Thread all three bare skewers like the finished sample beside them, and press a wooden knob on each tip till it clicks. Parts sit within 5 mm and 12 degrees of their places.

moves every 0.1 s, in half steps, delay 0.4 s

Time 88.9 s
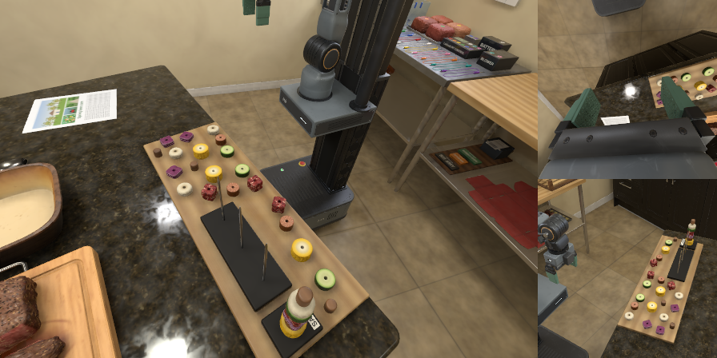C547 R491565475501600500542500409094e563524519

hold
B500500502
B500500508
B501500517
B501500527
B501500536
R502500499 B501500544
B502500551
B502500557
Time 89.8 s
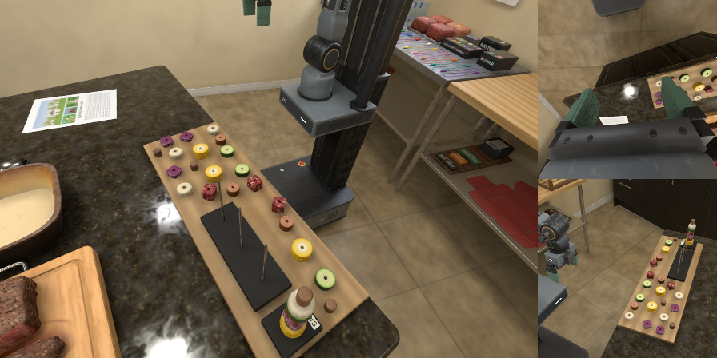C547 R493565473501600500545500411094e563524519

B502500564
B503500569
B503500575
R499500498 B503500578
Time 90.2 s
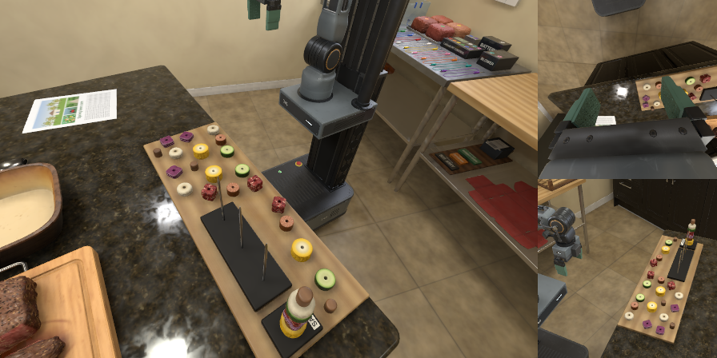C547 R499565462501600500556500417094e563524518

B503500582
B503500585
B503500587
B503500588
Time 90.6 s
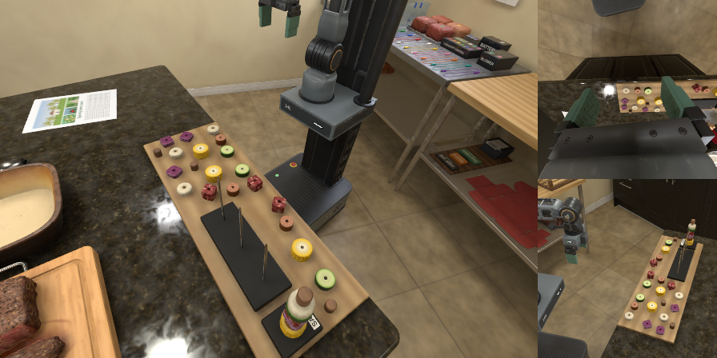C547 R512565449501600500572500430094e563524516

B503500587
R500500500 B503500586
B503500584
B503500582
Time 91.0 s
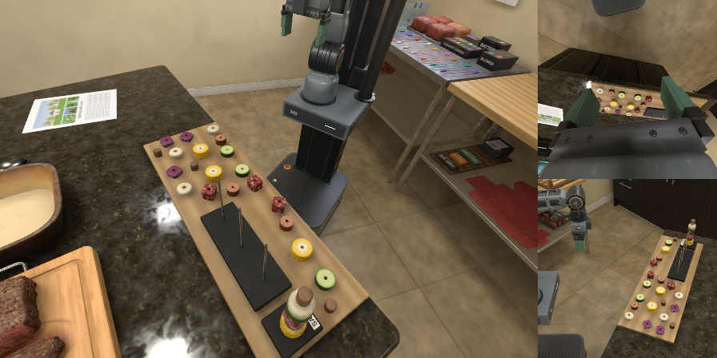C547 R530565436500600500586500450094e563524513

B503500577
B503500572
B503500566
B502500561
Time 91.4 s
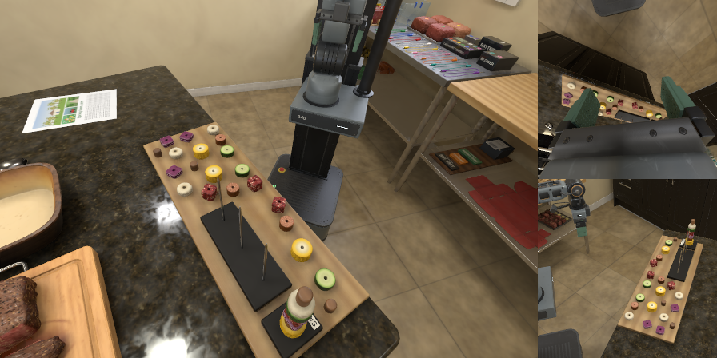C547 R551565428500600500596500472094e564524511

B502500554
B502500546
B501500538
R499500498 B501500530
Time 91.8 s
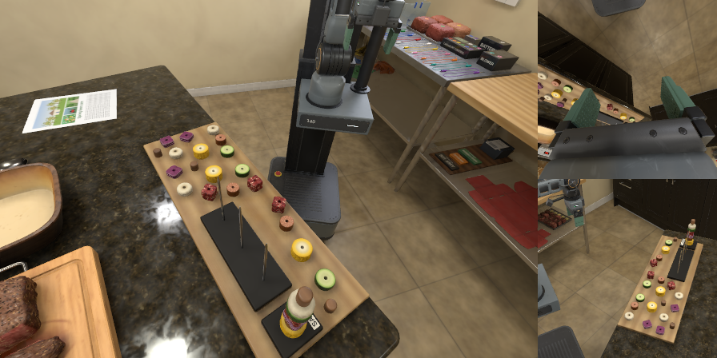C547 R569565426500600500600500492094e565524510

B501500522
R497500500 B501500513
B502500505
B511500500
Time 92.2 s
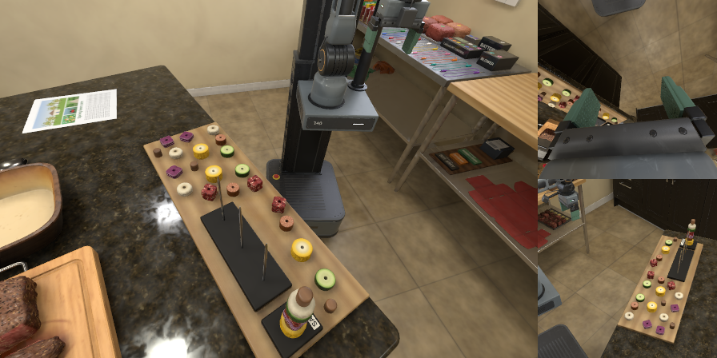C547 R581565426500600500600500505094e566524509

B527500499
B543500500
B552500500
B555500501
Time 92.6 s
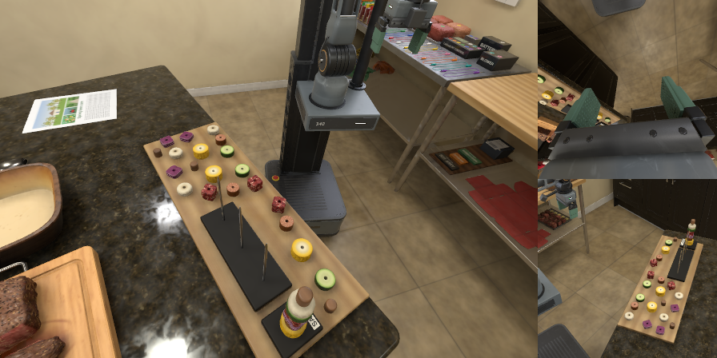C547 R584565426500600500600500509094e567524508

B552500501
B543500501
B527500501
B511500499
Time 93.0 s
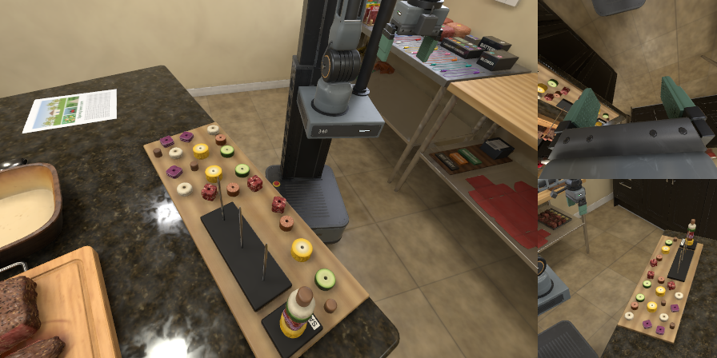C547 R585565408500600500600500509094e568524488

B503500491
B503500476
B506500460
R498500497 B508500446
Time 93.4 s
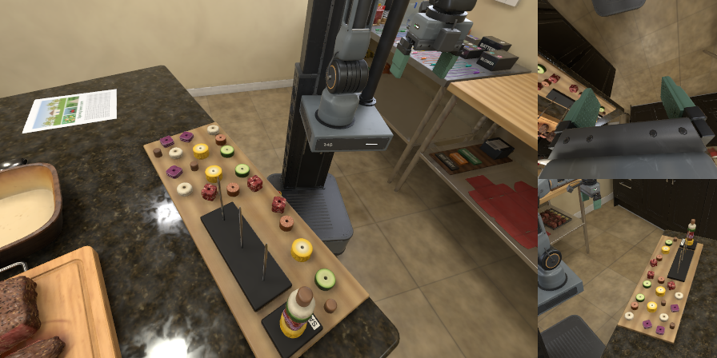C547 R587565392500600501600500509094e569524475

B510500437
B512499429
B513499424
B513499423
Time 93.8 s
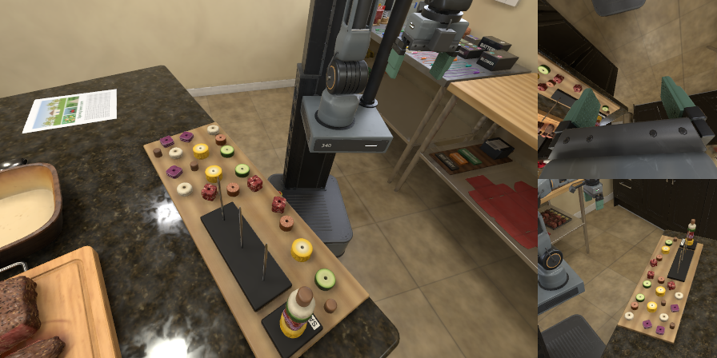C547 R580565390500600500600500501094e569524473

R498500501 B512499425
B512499429
B511499436
B509499446
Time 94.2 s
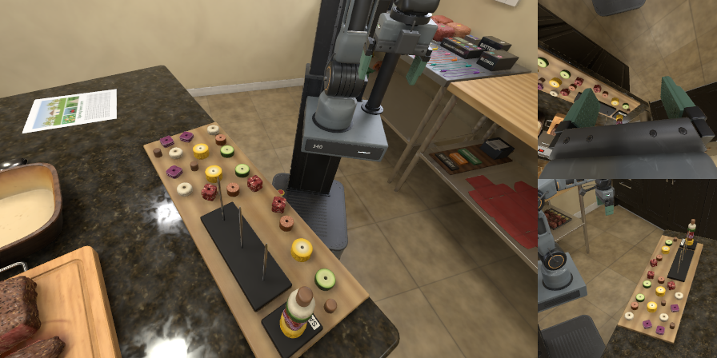C547 R560565385500600500598500481094e567524468

B507500458
B505500472
R502500499 B502500487
hold
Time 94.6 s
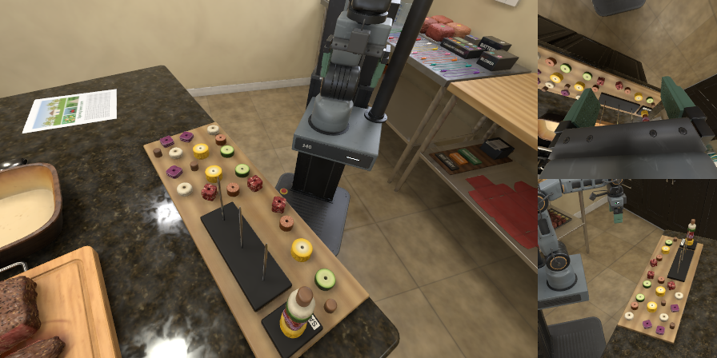C547 R541565384501600500592500462094e564524465

R503500500
hold
R500500500
hold
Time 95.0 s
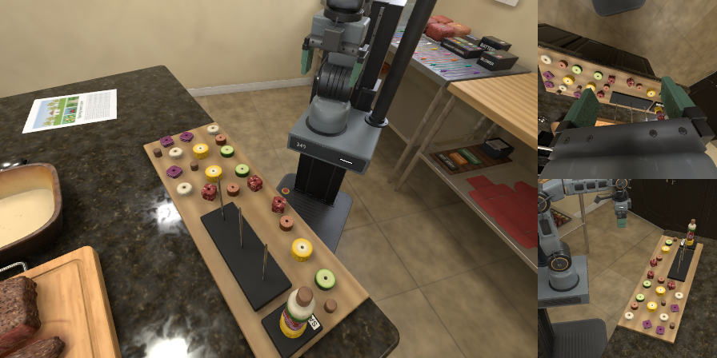C547 R534565384501600500589500455094e563524464

hold
hold
R482510495502492506462
R460522491503484515500
R431538485506472523500
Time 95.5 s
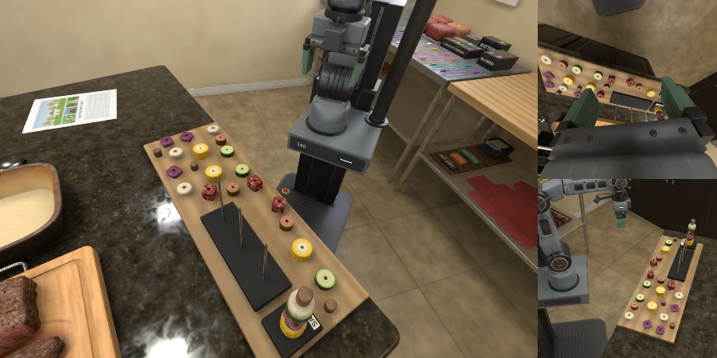C547 R535565385500600500589500455094e563524464

R411546484511462529500
R398552486516452533500
R393552487520446535500
R393552489524442534500
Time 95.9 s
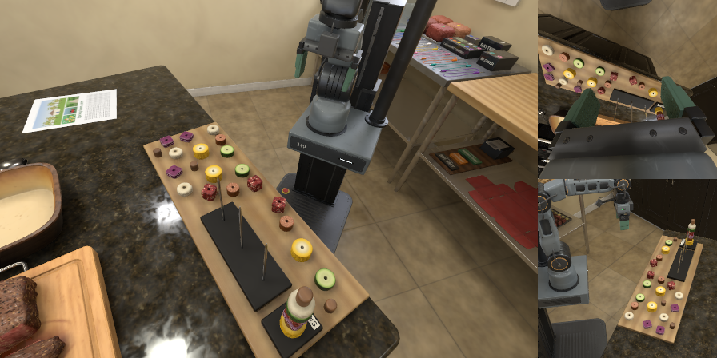C547 R529568383494600501592506462094e563524463

R394552491528440534500
R399550492532438532500
R405548493535438529500
R413546495537438525500
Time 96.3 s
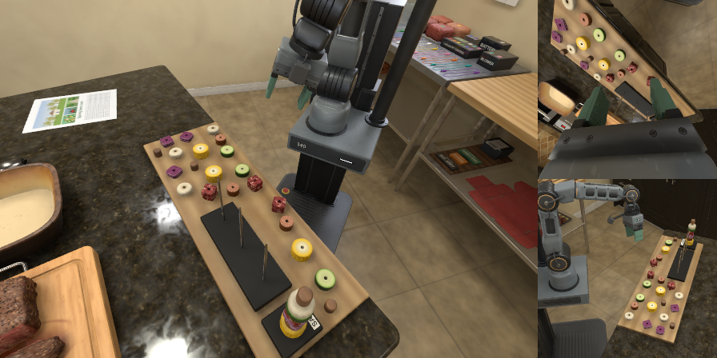C547 R505580380467594507594533504056e559523453

R419546493539438521500
R425548494541438517500
R431550492543436516500
R437554493544436514500
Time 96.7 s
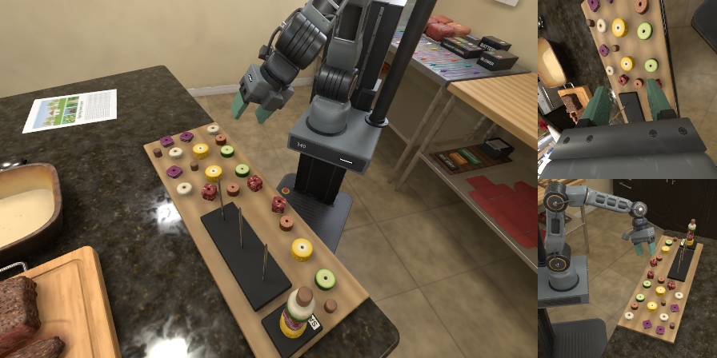C547 R486590379446583508574543552056e554524445

R444558493544438514500
R448564492541440510500
R455566492539444507500
R465558495529458504500
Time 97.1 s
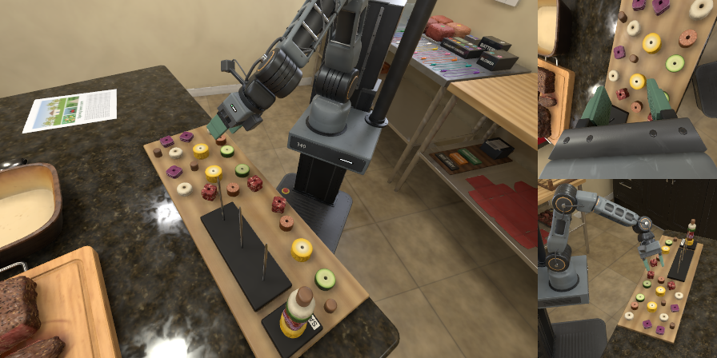C547 R471601377434575505537528589056e548526438

R476544497518474502500
R487524499508488501500
R496508501
hold
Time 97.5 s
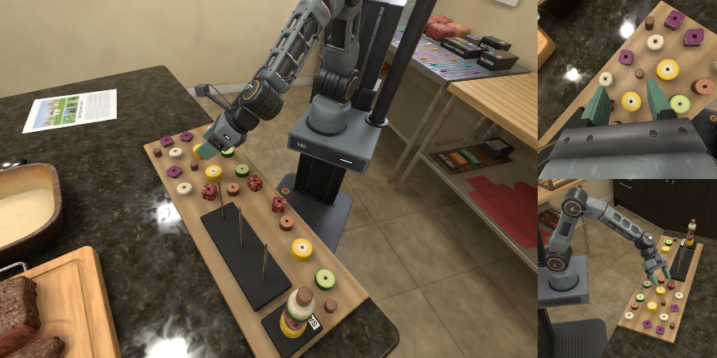C547 R463612376430571498502505600056e542529433

hold
R511502492
R520506486
R521516485
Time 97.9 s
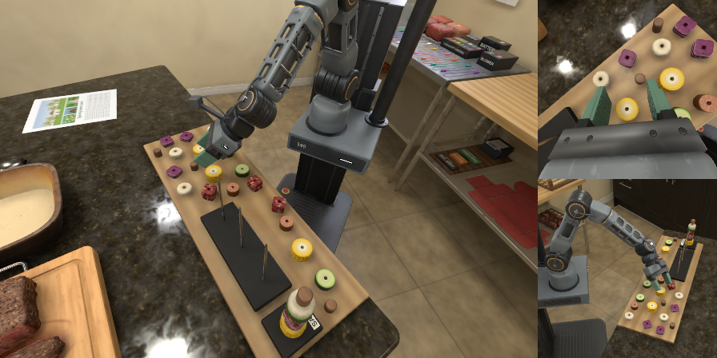C547 R461617376429571496494500600056e539531431

R513528491
R507544495
R502552499499500498495
R500548500
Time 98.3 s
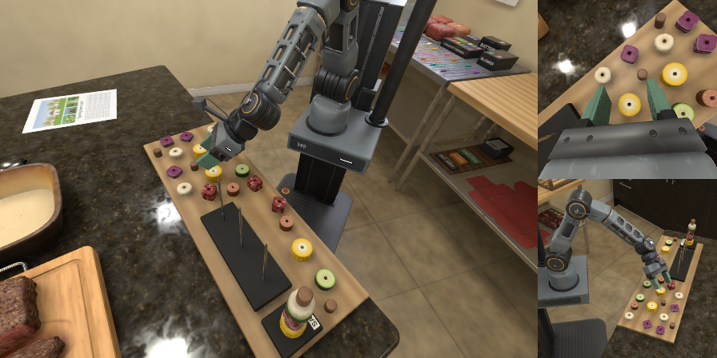C547 R464618374429570496494500600056e539531429

R500536500
R500518500
R500506500500500500495
hold
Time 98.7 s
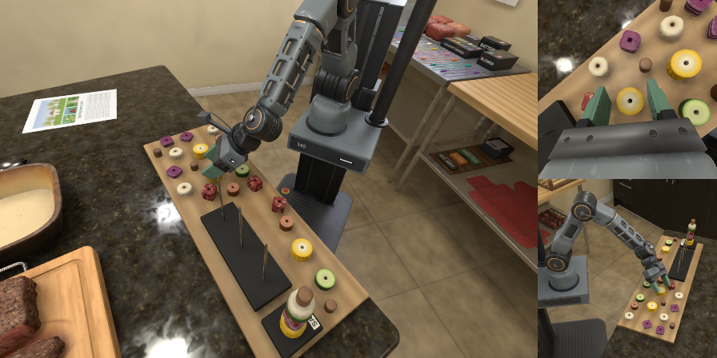C547 R464628373430571496494500600055e536534425

R500500500500500500495
hold
hold
hold
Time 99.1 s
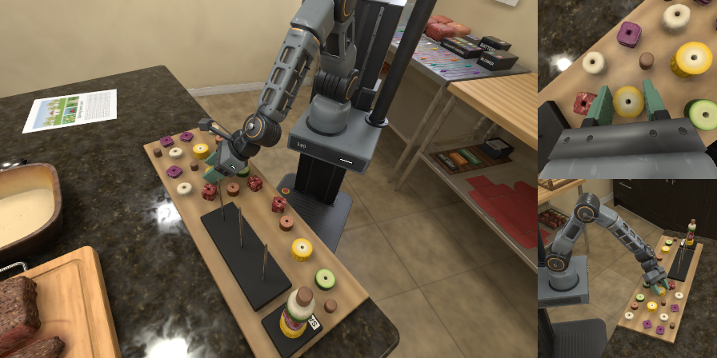C547 R465630373430571496495500600046e535535424

R504482495500500500497
R509462489500498500500
R524442471498492501500
R538432454500488500500
R551432437500484500497
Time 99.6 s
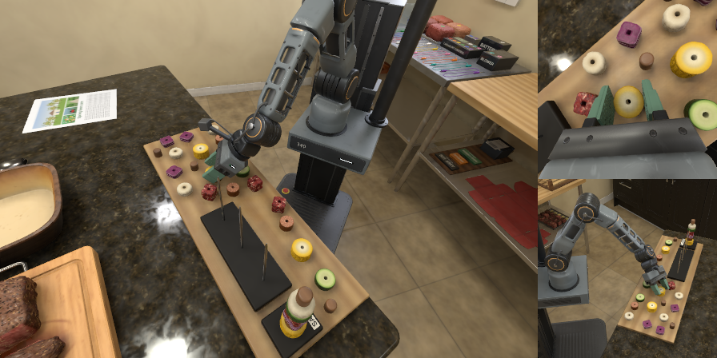C547 R465630373430571496495500600043e536534424

R557438428500482500500
R560446424500480500500
R561450423500480500500
R563454422500480500500
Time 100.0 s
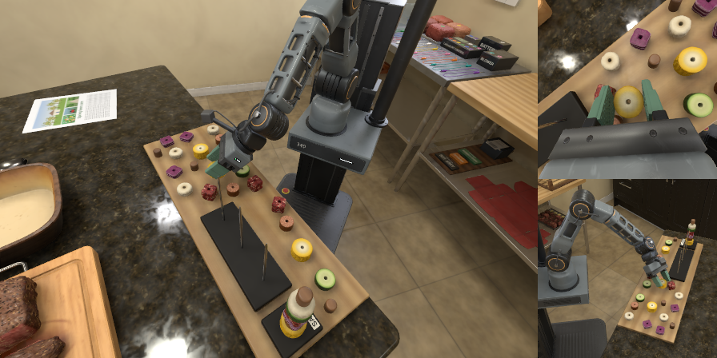C547 R470618366430571492488500599043e543531428

R563458419500480500500
R565460418500480500500
R564460417500478500500
R564458417500478500500
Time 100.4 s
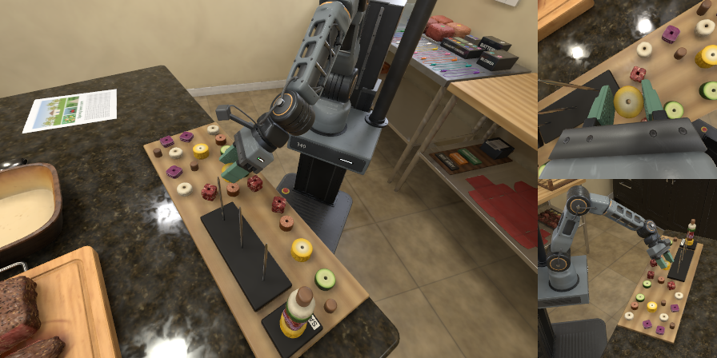C547 R483606350432571482475500597042e548530427

R560460414500480500500
R556460412500480500500
R550462411499480498500
R538464415499482498500
